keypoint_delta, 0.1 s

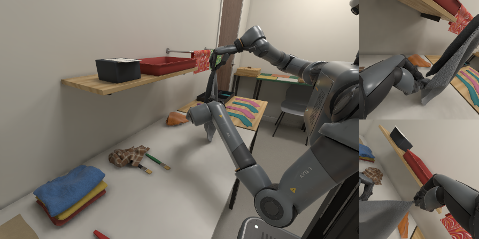R 181 118 855, -31 93 21, -94 -33 9, 0, tips 14 42 123, 24 52 125, 6 47 122, -13 47 121. L 122 344 744, 57 57 59, 72 -1 -69, 0, tips 13 -36 123, 24 -50 125, 6 -51 125, -13 -47 121. Base. Camera 1317, 1 43 90, 100 -2 0

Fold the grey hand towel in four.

R500500500t508539477i498472486m500492495r499501500 L500500500t507478490i499510494m500501497r499491502 B500500500
